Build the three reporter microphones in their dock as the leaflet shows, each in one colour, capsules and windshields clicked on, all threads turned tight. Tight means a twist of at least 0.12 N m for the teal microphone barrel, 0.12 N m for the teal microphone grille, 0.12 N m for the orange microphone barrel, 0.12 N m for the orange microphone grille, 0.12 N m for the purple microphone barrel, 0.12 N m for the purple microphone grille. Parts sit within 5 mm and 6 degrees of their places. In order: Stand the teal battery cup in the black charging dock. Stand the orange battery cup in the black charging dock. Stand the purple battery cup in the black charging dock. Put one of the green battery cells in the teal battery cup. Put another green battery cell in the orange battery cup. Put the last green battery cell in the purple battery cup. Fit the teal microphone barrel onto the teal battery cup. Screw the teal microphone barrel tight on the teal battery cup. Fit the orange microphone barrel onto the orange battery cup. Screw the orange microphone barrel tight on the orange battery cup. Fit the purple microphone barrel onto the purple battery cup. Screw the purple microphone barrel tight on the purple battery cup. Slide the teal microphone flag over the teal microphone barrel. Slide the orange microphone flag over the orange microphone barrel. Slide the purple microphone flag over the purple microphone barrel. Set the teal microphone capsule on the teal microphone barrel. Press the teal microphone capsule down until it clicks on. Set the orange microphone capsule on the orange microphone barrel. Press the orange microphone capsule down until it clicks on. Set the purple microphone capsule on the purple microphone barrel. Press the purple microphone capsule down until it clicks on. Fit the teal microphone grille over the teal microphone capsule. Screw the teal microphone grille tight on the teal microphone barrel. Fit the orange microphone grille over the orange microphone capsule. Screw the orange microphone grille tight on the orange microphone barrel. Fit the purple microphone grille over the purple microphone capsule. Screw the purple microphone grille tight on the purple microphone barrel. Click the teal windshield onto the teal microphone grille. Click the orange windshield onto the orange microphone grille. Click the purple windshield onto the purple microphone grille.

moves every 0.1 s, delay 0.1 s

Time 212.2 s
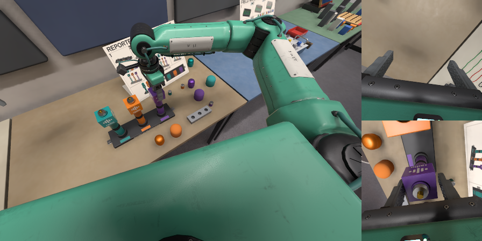C560 R474603342500600500444500583068e566552356 L362572292500600500443500418110e342551208

hold
R502498499
R502490499
R501480500
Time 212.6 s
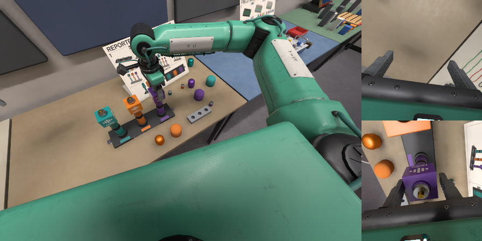C560 R475600342500600500444500583068e567551356 L362572291500600500443500418110e342551208

R501468500
R501458501500500500475
R504463509500497500500
R506476519500493500500
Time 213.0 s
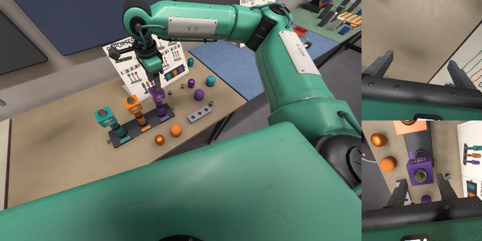C560 R475585345500600500441500581043e567544356 L362572292500600500443500418110e342551208

R509496529500490500500
R510514535500489500500
R510531534500489500500
R509542529500490500500
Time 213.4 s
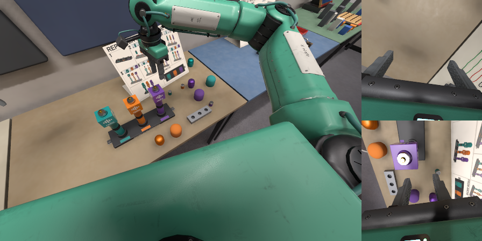C560 R478591358500600500430500571043e570548356 L362572292500600500443500418110e342551208

R508547526500491500500
R508547525500491500500
R508547525501491500500
R508547526501492501500
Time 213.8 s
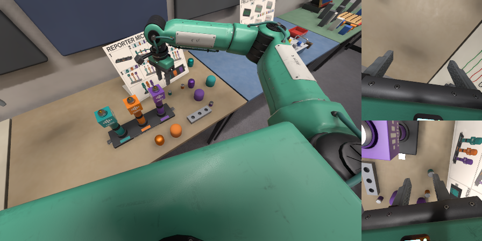C560 R481615371500600500420500560043e573559356 L362572291500600500443500418110e342551208

R507545524500492501500e499520499
R507541522500493500500e497516499
R505530516501495500500
R504519510501496500500
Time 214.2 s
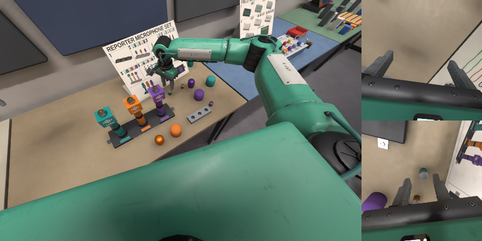C560 R483631379500600499415501552043e573566355 L362572291500600500443500418110e342551208

R502508504
hold
hold
R501499500
hold
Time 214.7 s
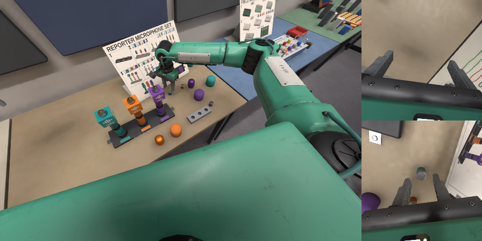C560 R483633380500600500414500551043e573567355 L362572291500600500443500418110e342551208

R502501499
R503507499500500501500
R503514499
R502519499
R501520499
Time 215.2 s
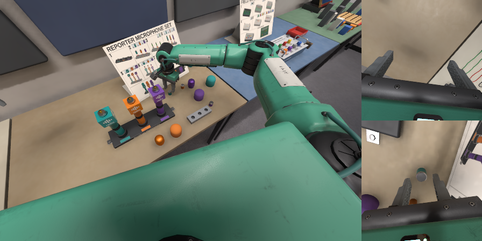C560 R484637380500600500414500551043e573570355 L362572291500600500443500418110e342551208

R501514500
R501506500
hold
hold
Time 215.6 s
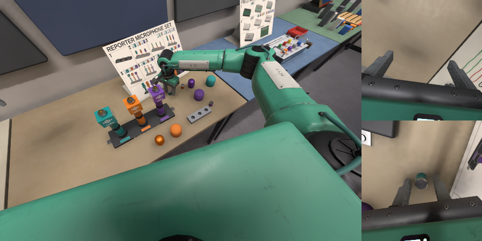C560 R484643380500600500414500551043e573572354 L362572291500600500443500418110e342551208

R501499499500500500469
hold
hold
hold
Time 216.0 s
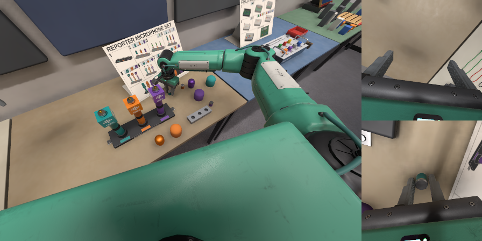C560 R484643380500600500414500551022e573572354 L362572291500600500443500418110e342551208

hold
hold
R500488499
R498477497
R490465492
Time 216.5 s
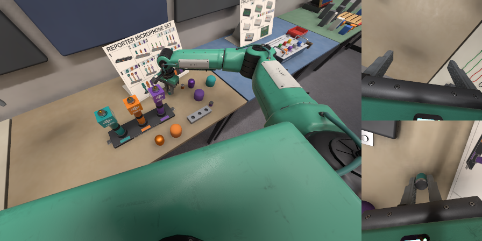C560 R483636379500600500414500551022e573570355 L362572291500600500443500418110e342551208

R482457487
R476455482
R473457479
R472458477
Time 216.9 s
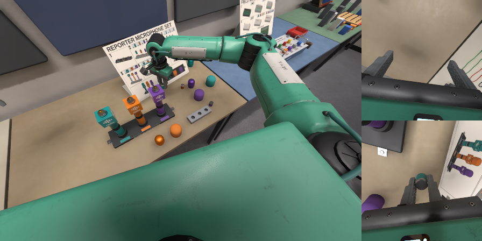C560 R472617371500600500414500551022e565562356 L362572291500600500443500418110e342551208

R472459476
R471464472
R470467469
R469469467
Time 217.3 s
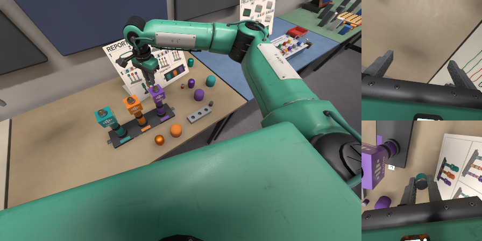C560 R460603361500600500414500551022e553554356 L362572291500600499443500418110e342551208

R470470466
R471470465
R473472463
R473477459
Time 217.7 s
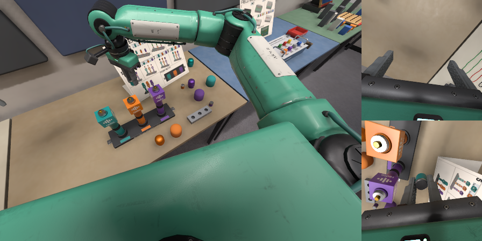C560 R447591345500600500414500551022e539547354 L362572291500600499443500418110e343551208

R473482456
R474486454
R476490453
R479493455
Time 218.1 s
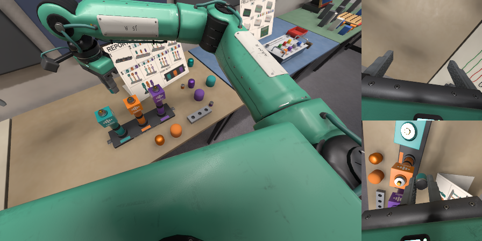C560 R436585325500600500414500551022e525543349 L363572292500600500443500418110e343551208

R483496459
R489498470
R494500481
R498500491
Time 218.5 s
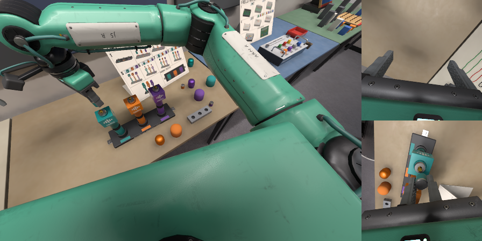C560 R430584312500600499414500551022e516541345 L363572292500600500443500418110e343551208

hold
hold
R502505500501500500500
R502510500
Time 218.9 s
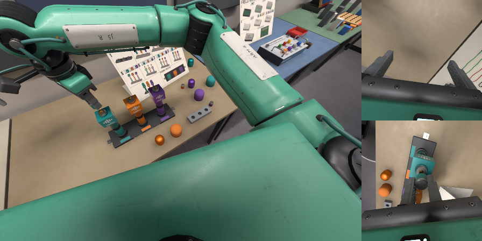C560 R430585311500600500414500551022e516542345 L363572292500600500443500418110e343551208

R502514500
R502515500
R502511500
R501506500
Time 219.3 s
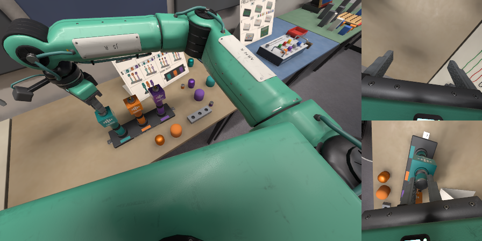C560 R430591312500600500414500551022e516545345 L363572292500600500443500418110e343551208

R501503499
hold
hold
hold
R501499500
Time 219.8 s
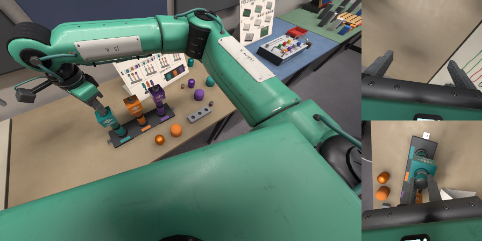C560 R430591312500600500414500551022e516545346 L363572292500600500443500418110e343551209

hold
hold
hold
R502500499500500500515
hold
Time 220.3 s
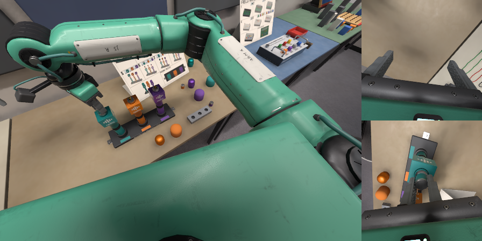C560 R430591312500600500414500551030e516545345 L363572292500600500443500418110e343551208

hold
hold
R501498499
R501493499
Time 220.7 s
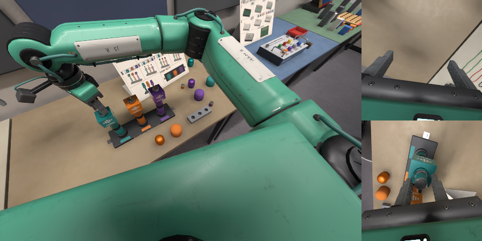C560 R430591312500600500414500551037e516545345 L363572292500600500443500418110e343551208

R501486498501500500500
R501483498
R501484498
R501489498
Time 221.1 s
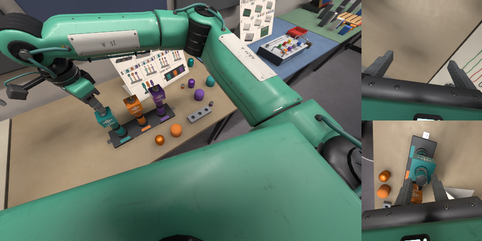C560 R430585311500600501414500551037e515541345 L363572292500600500443500418110e343551208

hold
hold
R501499500500500500463
hold
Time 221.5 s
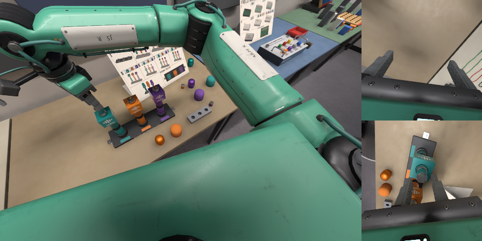C560 R429584311500600501414500551037e515541344 L363572292500600500443500418110e343551208

hold
hold
R502500499
R502503499
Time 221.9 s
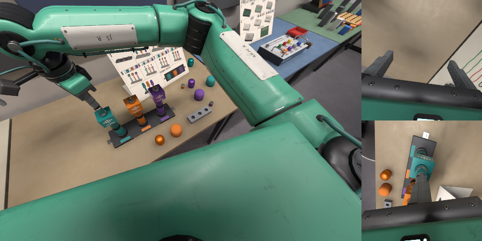C560 R429584311500600501414500551000e515541344 L363572292500600500443500418110e343551208

R501507499
R501509500
R502511500
R502516500
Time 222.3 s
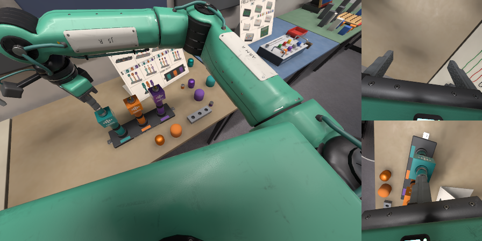C560 R429586311499600501414499551000e515542345 L362572292500600500443500418110e342551209

R501520500
R501521501
hold
hold
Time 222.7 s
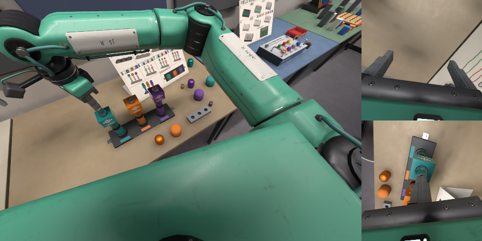C560 R429586312499600501414499551000e514542346 L362572292500600500443500418110e342551209

R501510500
R502500500500500499540
R502491501500500500540
R505483503500500500540
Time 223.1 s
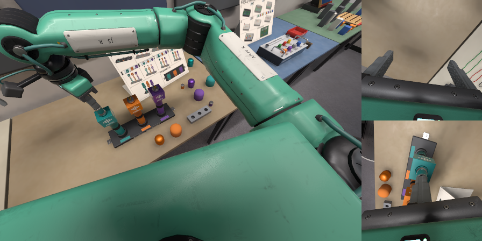C560 R429584311500600500414500551021e516541344 L362572292500600499443500418110e343551208

R510481512500501500522
R516486523
R522496534500502500500
R527504542500503500500
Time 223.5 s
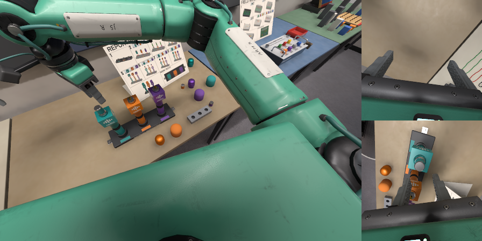C560 R434579319500600501415500552043e523539348 L363571292500600500443500418110e343551209

R530508544
R531509542500502500500
R531513540500502500500
R531517539500502500500
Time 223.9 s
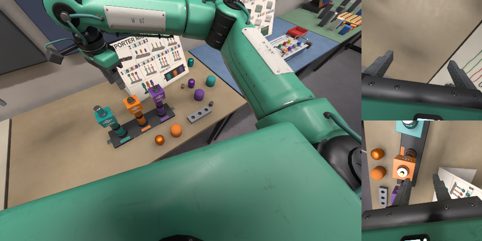C560 R448584340500600500417500555043e539543353 L363571292500600500443500418110e343551208

R532520538500502500500
R532522536500502500500
R532525534501502500500
R532526533501502500500
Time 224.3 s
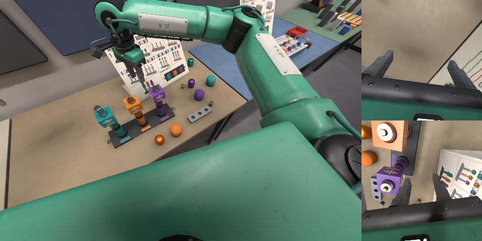C560 R459593355500600500418500558043e554550356 L362572291500600500443500418110e342551208

R533527531500502500500
R533529530500503500500
R534530530
R534529529500502500500
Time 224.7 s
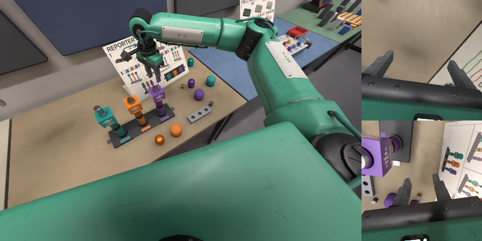C560 R475608371500600500420500561043e567557356 L362572291500600500443500418110e342551208

R535528527500502500500
R535529526500502500500
R536529526501502500500
R536528525501502501500
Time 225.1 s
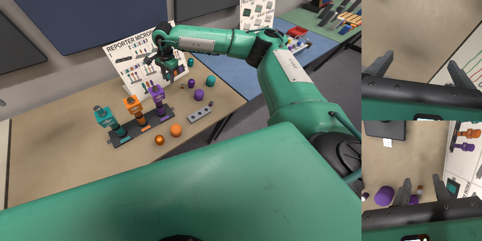C560 R488619382500600500422500563043e578563355 L362572291500600500443500418110e342551208

R535526523500502501500
R531523520500502500500
R522516514
R514509508
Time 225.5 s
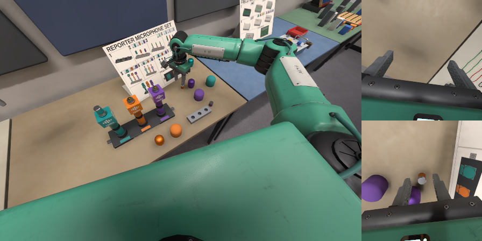C560 R502631392500600500424500565043e586567352 L362571291500600500443500418110e342551208

R507504503
hold
hold
hold
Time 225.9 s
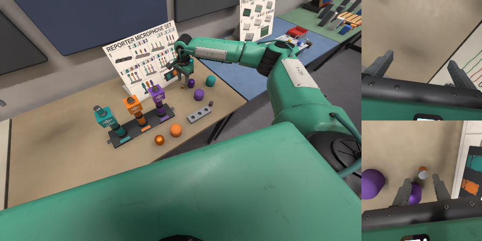C560 R504632393500600501424500565043e587568352 L362572291500600500443500418110e342551208

hold
hold
R500499499
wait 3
R501505501
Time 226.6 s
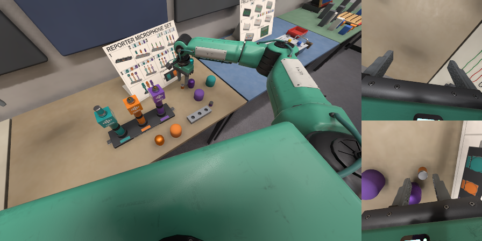C560 R503632393500600501424500565043e587568352 L362572291500600500443500418110e342551208

R500512502
R500519501
R501521500
R502516500500500500500
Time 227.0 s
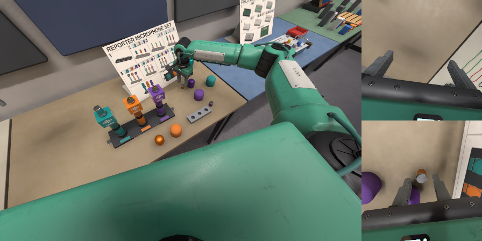C560 R503638394500600500424500565043e586571352 L362572291500600500443500418110e342551208

R502508499
R501502499
hold
R501499500500500500469
